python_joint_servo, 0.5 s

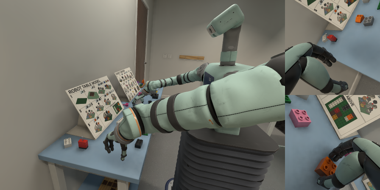R joints 38 62 -43 98 71 -55 32, 529 -279 20, 1 0 -100, 91 41 0, 46, tips 13 10 104, 18 69 106, 4 69 105. L joints 104 102 -122 117 96 -25 15, 444 371 132, 1 -1 -100, -91 42 -1, 46, tips 13 -10 104, 18 -68 105, 4 -69 105. Torso joints 257. Base. Camera 291 714 483, 19 -92 -33, -97 -22 5
right.servo_j([0.665, 1.087, -0.745, 1.716, 1.241, -0.969, 0.560])
right.gripper.move(0.046)
right.move_thumb(0.013, 0.010, 0.104)
right.move_index(0.018, 0.069, 0.106)
right.move_middle(0.004, 0.069, 0.105)
left.servo_j([1.818, 1.781, -2.130, 2.042, 1.674, -0.440, 0.263])
left.gripper.move(0.046)
left.move_thumb(0.013, -0.010, 0.104)
left.move_index(0.018, -0.068, 0.105)
left.move_middle(0.004, -0.069, 0.105)
torso.move(0.257)
base.move(0.000, 0.000, 0.000)

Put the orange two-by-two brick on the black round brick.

right.servo_j([0.664, 1.086, -0.745, 1.716, 1.236, -0.968, 0.562])
right.gripper.move(0.036)
right.move_thumb(0.013, 0.015, 0.104)
right.move_index(0.018, 0.064, 0.106)
right.move_middle(0.004, 0.064, 0.105)
left.move_thumb(0.013, -0.009, 0.104)
left.move_index(0.018, -0.069, 0.105)
